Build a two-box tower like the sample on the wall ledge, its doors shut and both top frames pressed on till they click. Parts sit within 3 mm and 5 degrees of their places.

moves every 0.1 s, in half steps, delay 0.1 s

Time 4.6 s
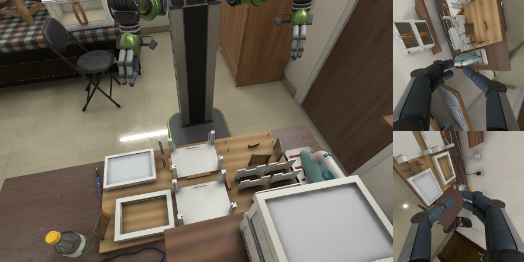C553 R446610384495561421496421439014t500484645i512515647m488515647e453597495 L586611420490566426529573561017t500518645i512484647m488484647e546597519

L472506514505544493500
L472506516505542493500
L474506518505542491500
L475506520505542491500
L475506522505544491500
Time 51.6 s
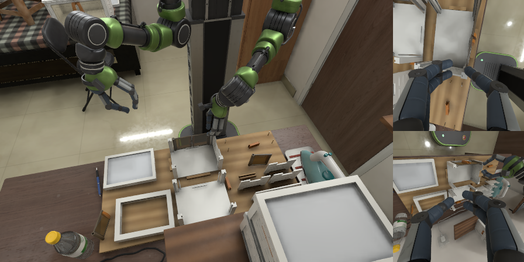C553 R446622368549587492584455530015t500483646i512515646m488516646e478600442 L512670380475594477473516595022t500520645i512481646m488481646e575599449

L612542491505490481500
L613544497505492481500
L612542505507492481500
L613540509507492481500
L612540515509492480500
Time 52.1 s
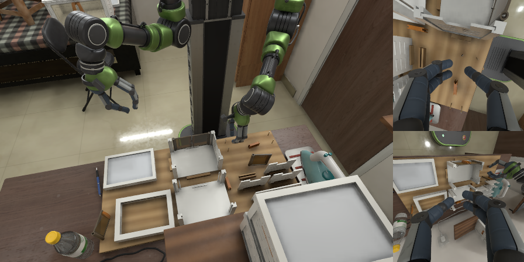C553 R446622367549587492584455530015t500483646i512515646m488516646e478600442 L540679378491598481468516593022t500520645i512481646m488481646e579600451

L609542522509492482500
L593544524510492484500
L574544523508494487500
L549538517
L526530510503498495500
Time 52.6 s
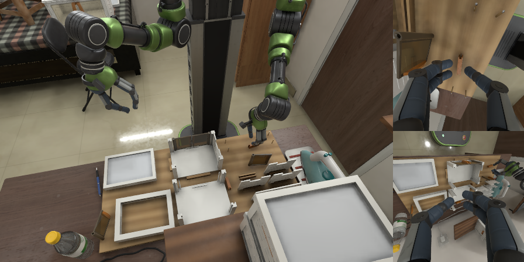C553 R446622367549587492584455530015t500483646i512515646m488516646e478600442 L561689383503599488465513593022t500520645i512481646m488481646e581600452

L511518504
hold
hold
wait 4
L500516502
L500534502
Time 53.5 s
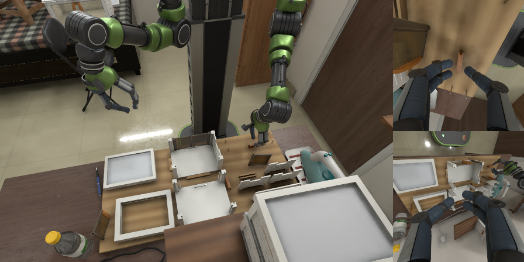C553 R446622367549587492584455530015t500483646i512515646m488516646e478600442 L563692383505599489464512593022t500520645i512481646m488481646e581600451

L498540502498502500500
L498532500
L500520502
hold
hold
